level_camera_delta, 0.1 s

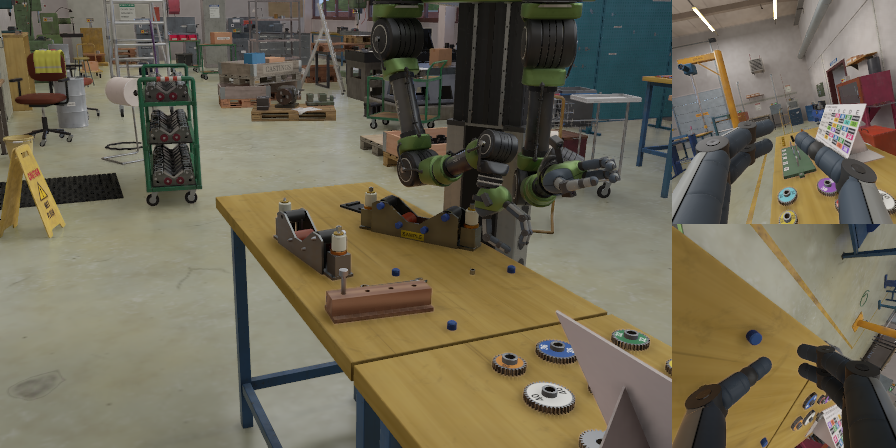R 420 521 1483, 39 77 -49, 75 -58 -32, 28, tips 0 -22 144, 12 23 145, -12 22 145. L 485 289 1192, 25 -23 -94, -90 31 -32, 23, tips 0 21 146, 12 -19 147, -12 -19 147. Base. Camera 595, 0 30 95, 100 0 0

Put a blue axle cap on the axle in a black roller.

R515506528498515480499t500499501i500499500m500500500 L501499500500500500499t500499499i500500500m500500500 B500500500
